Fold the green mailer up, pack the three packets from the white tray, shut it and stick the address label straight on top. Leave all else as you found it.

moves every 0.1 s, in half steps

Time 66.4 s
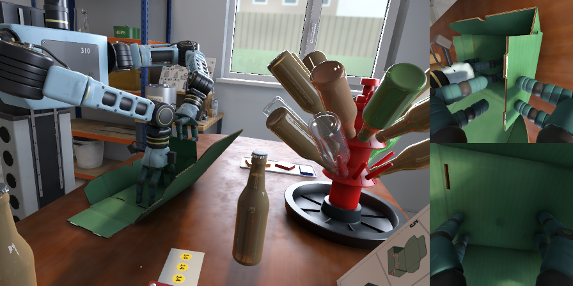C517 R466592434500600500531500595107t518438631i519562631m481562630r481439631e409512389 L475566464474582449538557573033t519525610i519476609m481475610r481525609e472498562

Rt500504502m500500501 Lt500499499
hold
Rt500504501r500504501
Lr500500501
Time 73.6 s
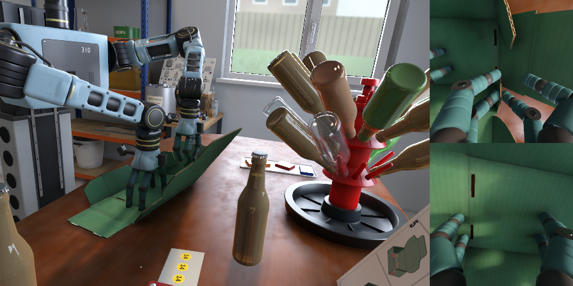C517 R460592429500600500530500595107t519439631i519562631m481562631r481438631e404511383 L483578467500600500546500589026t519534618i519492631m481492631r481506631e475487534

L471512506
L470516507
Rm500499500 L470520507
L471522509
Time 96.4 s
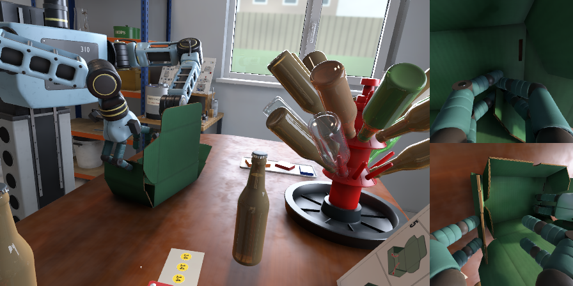C517 R453564422519591537541458581055t519464620i519535619m481535619r481464620e377494367 L476592465508600496554499584000t510498624i519495629m481490630r481511632e476497533

R501458488433500532500t500496503r500487508
R499460489437500531500t500499501r500499501e579424569
R501470493453500522500r500505498
R501488502r500507496
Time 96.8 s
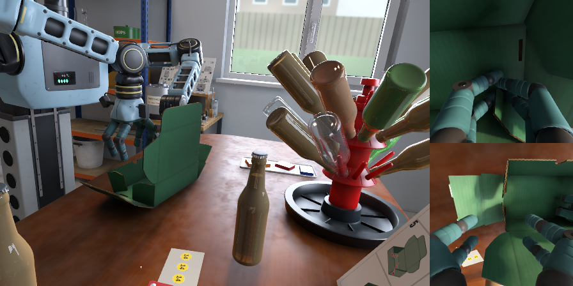C517 R452558419501600503545497589064t519460624i519540624m481540623r481457626e390482377 L476592465508600495554500584000t510498624i519495629m481490630r481511632e476498533

R515516528489498506500
R529542559496494502500
R539562583500490500500
R542574589500490500500
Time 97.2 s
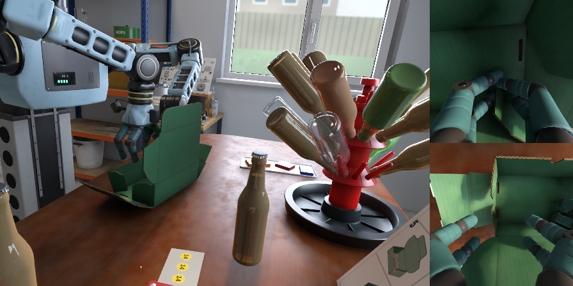C517 R457564428499600500542501591064t519460624i519540624m481540623r481460624e399483383 L476592465508600495554499584000t510498624i519495629m481490630r481511632e476498533

R533592573502492499500
R521608550501494497500
R511618526501496497500
R504620512
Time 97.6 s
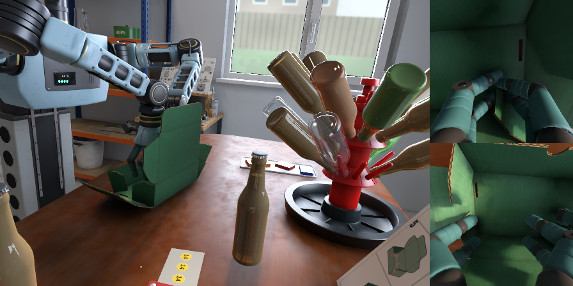C517 R460581437499600500539501592064t519460624i519540624m481540623r481460623e409491391 L476592465508600495554500584000t510498624i519495629m481490630r481511632e476498533

R500606504
R498586501
R499554498
hold
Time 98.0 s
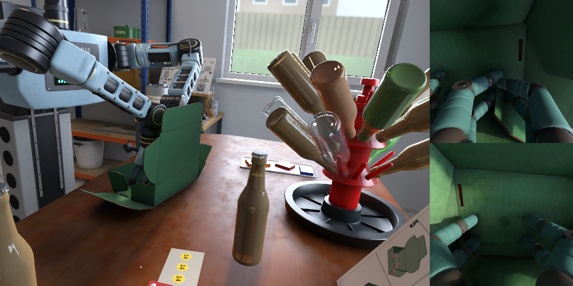C517 R461594437500600500538500592064t519460624i519540623m481540623r481460623e412499393 L476591465508600495554500584000t510498624i519495629m481490630r481511632e476498533

hold
hold
L498514505t503503499i500484502m500487502r500505500
Rm500500501 L498508510t506527501i500465493m500466501r500533499
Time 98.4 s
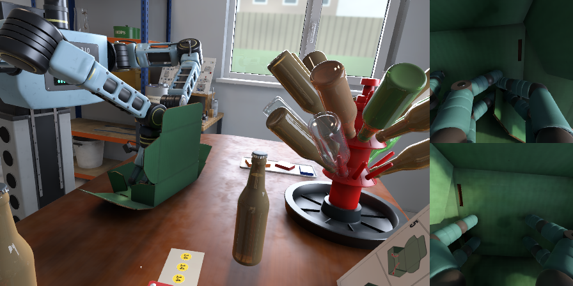C517 R461594437500600500538500592064t519460623i519540623m481540623r481460623e412499393 L476592465508600495554500584000t511500624i519493629m481486631r481512632e476498533

L497502515t507542497m500467501
Rr500500501 L498494517t505536497i500471494
L498492513t503518493i500491492
Rr500500501 Lt501503498i500499500m500499499r500507499
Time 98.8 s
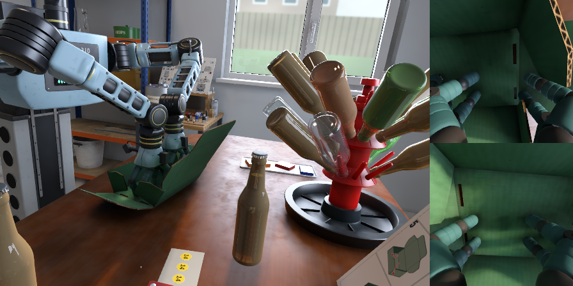C517 R460594437500600500538500592064t519461623i519541623m481540623r481460623e412499393 L475591467509599495555499584059t518538620i519463621m481458631r481537631e476497535

Ri500499501 Lt500490499i500516497m500521495r500485495
Rt500499501 Lt500480494i500531489m500541484r500464485
Lt500474489i500538479m500547476r500455476
Lt501482491i500527483m500533481r500468481
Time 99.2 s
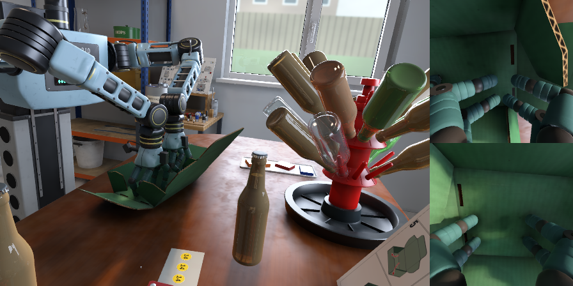C517 R461593437500600500538500592064t519460624i519540624m481540624r481460624e412499393 L475591468509599495555499584006t519516613i519493610m481495618r481506619e476497536

Lt500515502i500478503m500475496r500526495
Lm500472499r500528498
Ri500499501 Lt500520505m500472500r500527499
Lr500514499
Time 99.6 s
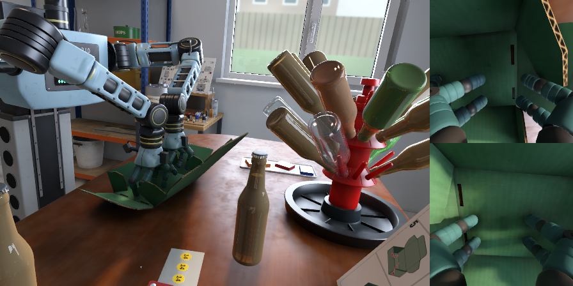C517 R461593437500600500538500592064t519460624i519540624m481540624r481460624e412499393 L475591468509599495555499584048t518533617i519469617m481470618r481531617e476497536

hold
hold
Rt500499500
hold
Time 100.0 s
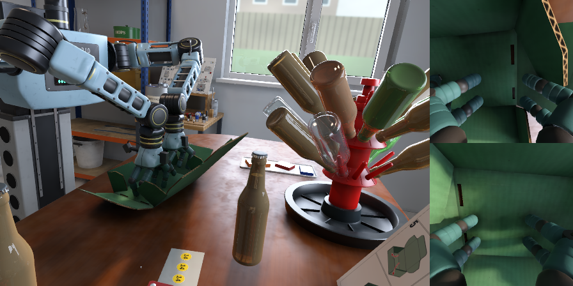C517 R461593437500600500538500592064t519460624i519540624m481540624r481460624e412499393 L475591468509599495555499584052t519535617i519466617m481466617r481534617e476497536

L508496503
L519486506
L531476508502496504500
L537468510504492507500
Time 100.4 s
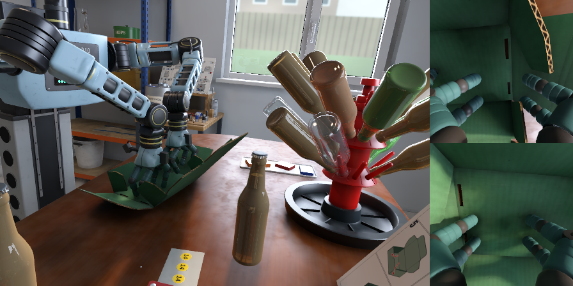C517 R461593437500600500538500592064t519460624i519540624m481540624r481460624e412499393 L479588469509600495554499584052t519535617i519466617m481466617r481534617e476496537

L537462510506488511500
L536458508506486512500
L530456505506486512500
L522452502506490511500
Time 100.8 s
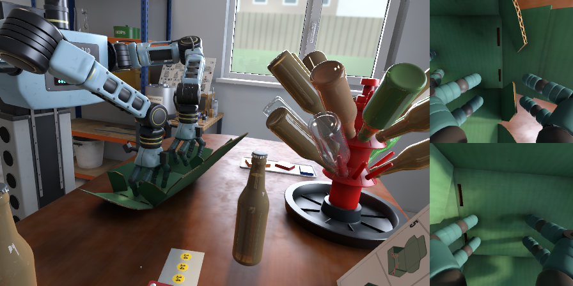C517 R461593437500600500538500592064t519460624i519540624m481540624r481460624e412499393 L484582470502600499548500588052t519535617i519466617m481466617r481534617e476495540

Ri500499500 L513460502504494507500
L505472502
L502488499
hold
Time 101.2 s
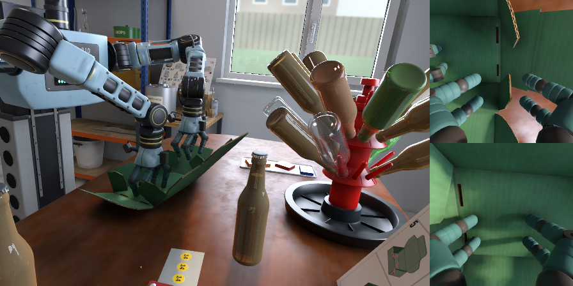C517 R461593437500600500538500592064t519460624i519540623m481540624r481460624e412499393 L485577471500600500546500589052t519535617i519466617m481466617r481534617e476493541

hold
hold
Li500506504m500506504r500494504
hold
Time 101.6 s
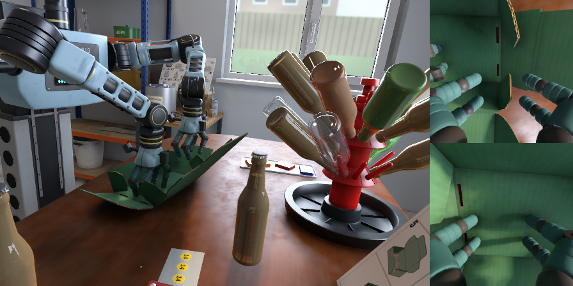C517 R461593437500600500538500592064t519460623i519540623m481540624r481460624e412499393 L485577471500600500546500589051t519535617i519468619m481468619r481533619e476493540

Li500506504m500506504r500494504
Li500506504m500506504r500494504
Rm500501501r500501500 Li500506504m500506504r500494504
Li500507504m500507504r500493504
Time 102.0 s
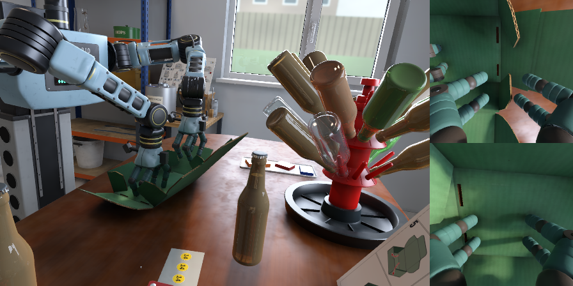C517 R461593437500600500538500592064t519460623i519540623m481540624r481460624e412499393 L485577471500600500546500589044t519535617i519475623m481474624r481526624e476493540

Ri500499501 Li500507503m500507503r500493503
Li500507503m500507503r500493503
Li500507503m500507503r500493503
Li500507502m500507502r500493502
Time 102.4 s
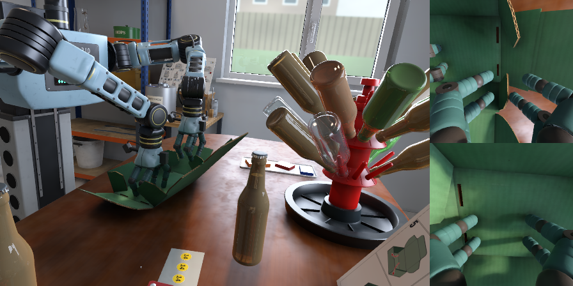C517 R461593437500600500538500592064t519460623i519540624m481540624r481460623e412499393 L485577471500600500546500589036t519535617i519482627m481482627r481519627e476493540

Rm500501500 Li500507502m500507502r500493502
Li500507502m500508502r500493502
Li500508502m500508502r500492502
Lm500507502r500491501
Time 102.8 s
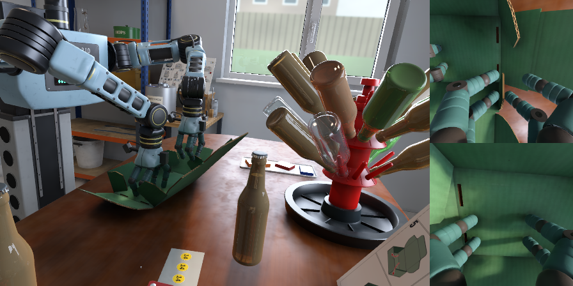C517 R461593437500600500538500592064t519460623i519540624m481540624r481460623e412499393 L485577471500600500546500589028t519535617i519490629m481490630r481511630e476493540

Li500503502m500505501r500493500
Lr500494499
Lm500504499r500493498
Lm500505498r500490496
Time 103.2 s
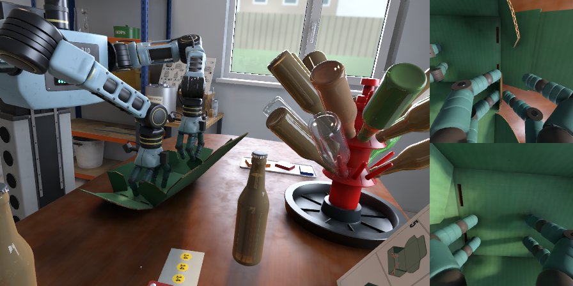C517 R461593437500600500538500592064t519460623i519540624m481540624r481460623e412499393 L485577471500600500546500589026t519535617i519492631m481492631r481507630e476493540

Lm500507496r500488494
Rt500499501 Lm500509495r500487493
Ri500499500 Lm500511494r500486492
Lm500513493r500485492
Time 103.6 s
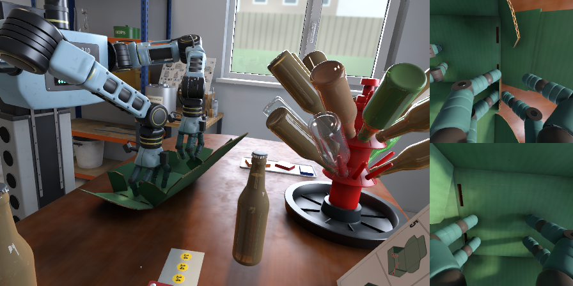C517 R461593437500600500538500592064t519460624i519540624m481540623r481460623e412499393 L485577471500600500546500589026t519535617i519492631m481491631r481506629e476493540

Rr500501501
hold
hold
hold
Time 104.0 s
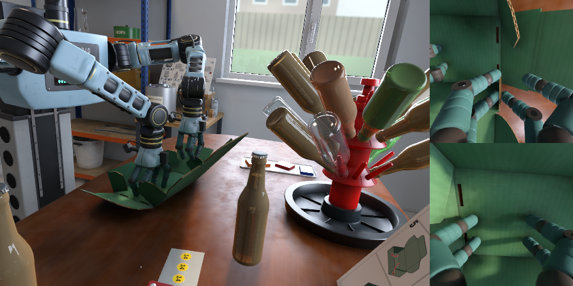C517 R461593437500600500538500592064t519460624i519540623m481540623r481460624e412499393 L485577471500600500546500589026t519535617i519492631m481491630r481505629e476493540

Rm500501501 L490502507
L480506513
L473512518
Rt499498500i500499501 L472516519
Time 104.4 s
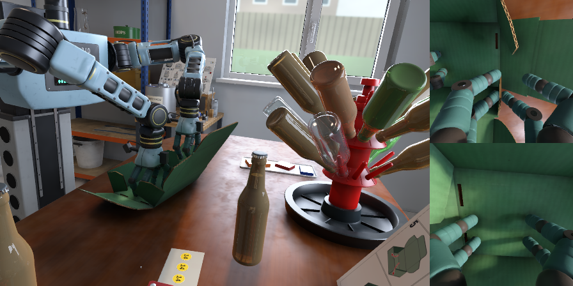C517 R461593437500600500538500592064t519460624i519540623m481540623r481460624e412499393 L482579473500600500546500589026t519535617i519492631m481491630r481505629e476493542

L472520519
L472522519e499500512
Rr500501500 L473524517e500502509
L473522514e500500504
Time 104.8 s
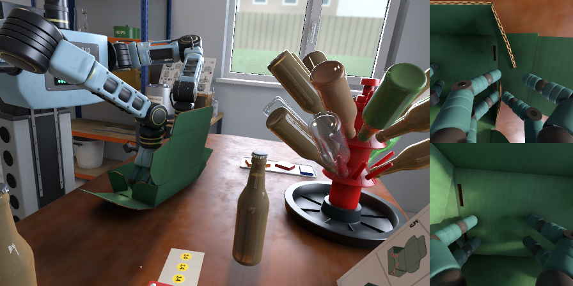C517 R461593437500600500538500592065t518459624i519540624m481540624r481460624e412499393 L478582476500600500546500589026t519535617i519492631m481491630r481505629e476493544

L479516507
Rt501499500 L487508505
hold
Rt501500500
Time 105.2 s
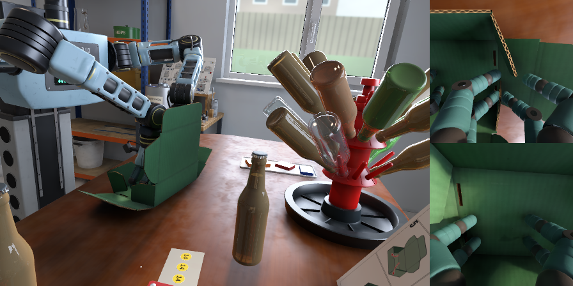C517 R461593437500600500538500592065t519459623i519540624m481541624r481461623e412499393 L476584476500600500546500589026t519535617i519492631m481491630r481505629e476494544

hold
hold
Rm500499500r500499500
Rt500501500
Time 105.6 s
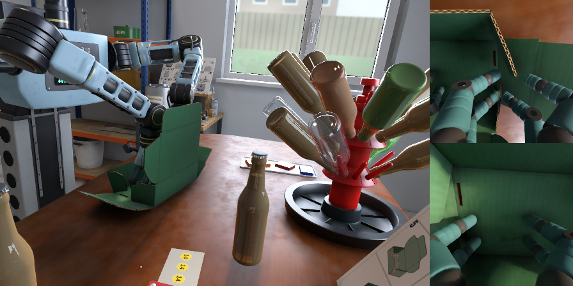C517 R461593437500600500538500592065t519459623i519539624m481541624r481461623e412499393 L476584476500600500546500589026t519535617i519492631m481491630r481505629e476494544

Rt500501501
Rt500502501 Lt500492508m500505500r500499499
Rr500499501 Lm500507499
Ri500500501 Lt500492508m500510499r500498499
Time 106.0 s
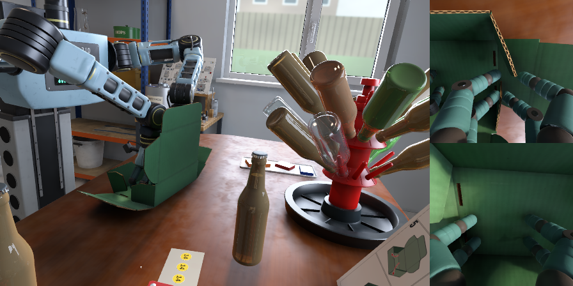C517 R461593437500600500538500592064t519459624i519540624m481541624r481461624e412499393 L476583476500600500546500589020t519529624i519492631m481492631r481507630e476493544

Lt500491506m500512497r500495498
Lt500490506m500512496r500492497
Rt500502500 Lt500489505m500512494r500488495
Rm500498500 Lt500485501m500510495r500485494
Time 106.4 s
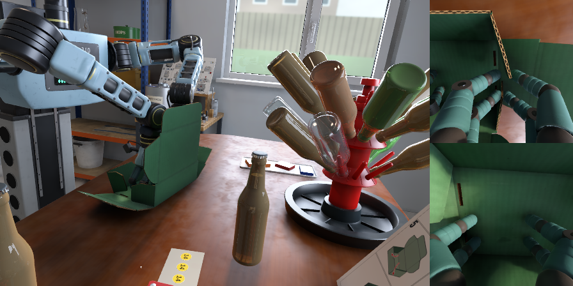C517 R461593437500600500538500592064t519459624i519540624m481541624r481461624e412499393 L476583476500600500546500589011t519519631i519492631m481493632r481508630e476493544

Rt499503500r500498500 Lt500485498m500507495r500484493
Ri500501500
hold
Lt500495499m500504498r500499499
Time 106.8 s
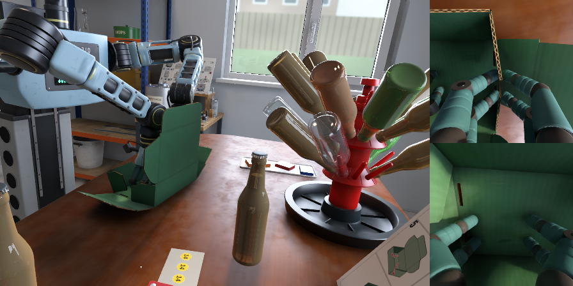C517 R461593437500600500538500592063t518460624i519540623m481540623r481461623e412499393 L476584476500600500546500589000t519507630i519490632m481490631r481505630e476494544

Lt500493498i500503499m500507497r500499498
Lt500491498i500504499m500510496
Rt500502501 Lt500490497i500507498m500512495r500496497
Rm500498501r500497501 Lt500490496i500509497m500514494r500494496
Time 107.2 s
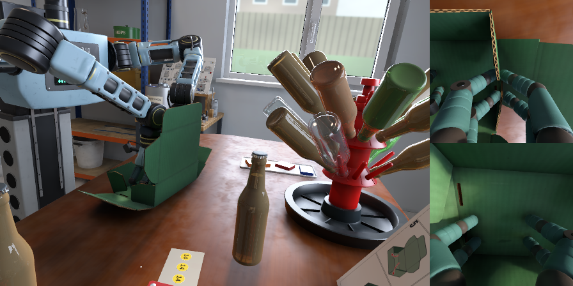C517 R461593437500600500538500592063t518461624i519540623m481540623r481461623e412499393 L476583476500600500546500589000t519503630i519489632m481493630r481508630e476494544

Rt501501501 Lt500491495i500512495m500514493r500490495
hold
Rt501501500r500498500 L497502499
R497512499i500500501 L497506495497502495500
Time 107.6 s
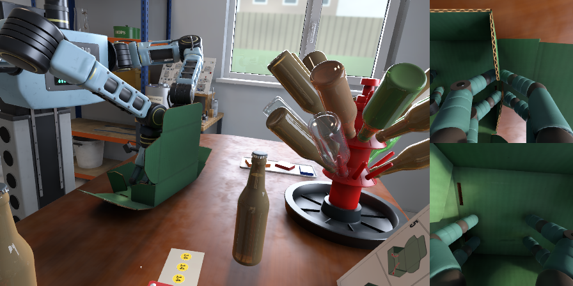C517 R461593437500600500538500592063t519461624i519540623m481540624r481459624e412499393 L476584476500600500546500589000t519503630i519489632m481494630r481508629e476494544

Rm500498501 L497512490494506489500
L495518487495510487500t500501499i500504498m500499500r500495499
L496524484495512487500t500502499i500507498r500491499
L496530484496510488500t501503499i500509497
